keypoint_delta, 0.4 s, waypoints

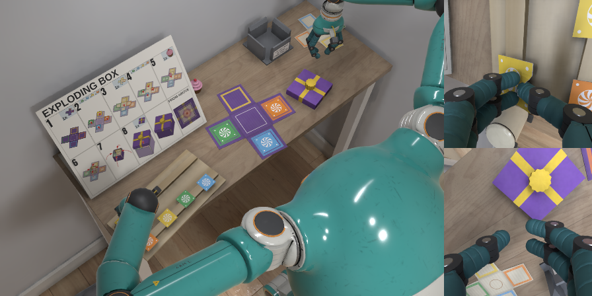R 309 1111 1035, 1 100 -1, -99 1 -15, 16, tips 0 -17 145, 12 16 146, -12 16 146. L -246 1188 509, -28 93 25, 69 38 -62, 0, tips 0 7 145, 12 -6 146, -12 -6 146. Base. Camera 2021, 0 85 52, 100 0 0

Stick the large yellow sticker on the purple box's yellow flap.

R500500500504500501496500499t500499500i500500500m500500500 L500490501500500498500500498t500495498i500504498m500504498 B500500500
